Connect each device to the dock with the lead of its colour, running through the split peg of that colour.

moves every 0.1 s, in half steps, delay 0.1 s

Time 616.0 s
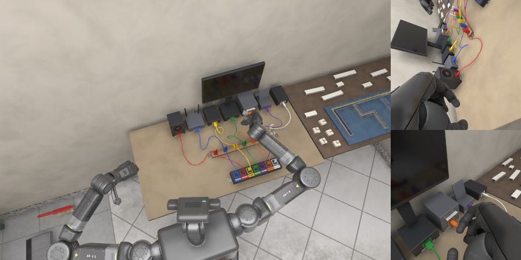C561 R561808436457580542572503569014t518526607i518568608m506543574r490540566l478539559e615782340 L408806360482589543411504454012t515472624i515434625m506457574r490459566l478461559e357782266

B496491484
B491482467
R508500498 B486474451
B482468440
B480464432
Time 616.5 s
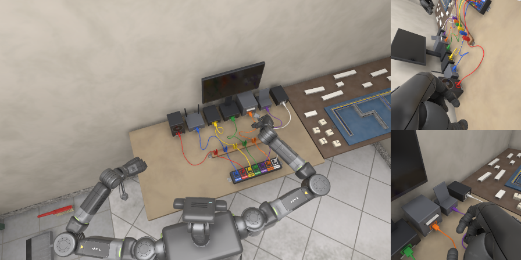C561 R581808429461580545578502563014t518526607i518568608m506543574r490540566l478539559e628782328 L422807366487589544408505462012t515472624i515434625m506457574r490459566l478461559e364782277

B481465433
B482468438
B485473447
B489480462
B494489479
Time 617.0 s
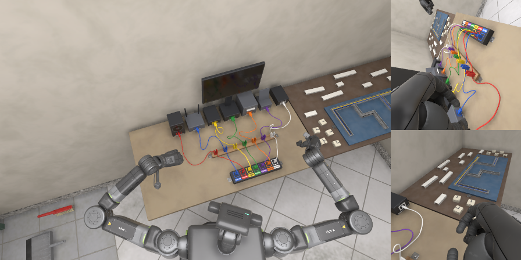C561 R636809399472580553590503543014t518526607i518568608m506543574r490540566l478539559e656782290 L467806375496589546401504485012t515472624i515434625m506457574r490459566l478461559e388782302

hold
hold
hold
hold
hold
